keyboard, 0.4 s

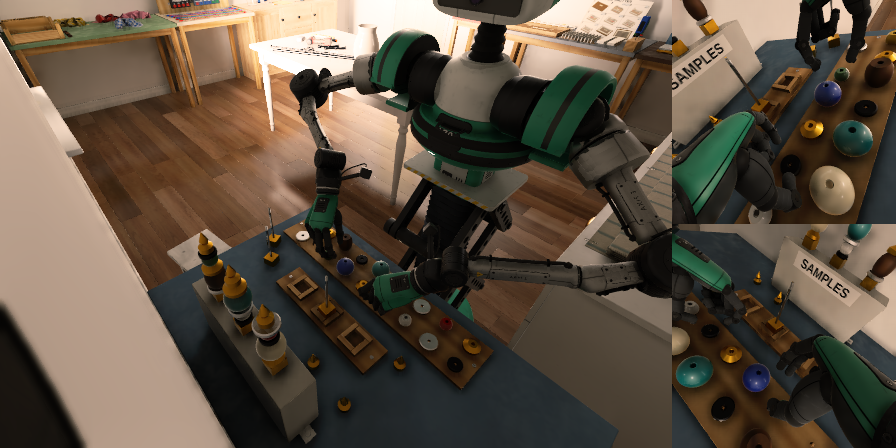R 2 625 631, 24 96 -11, -44 0 -90, 39, tips 15 20 124, 24 74 125, 6 73 125, -10 40 66, -22 39 60. L 116 670 501, -5 96 27, 100 3 7, 26, tips 16 -19 107, 17 -76 107, 6 -43 74, -10 -40 66, -21 -39 60. Base. Camera 702, 0 66 76, 100 -1 0

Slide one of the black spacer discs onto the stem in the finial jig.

R> x1 L> f22 x5 thumb 0 -1 -1 index 1 3 0 middle 0 -1 0 ring 0 -1 0 little 0 0 -1
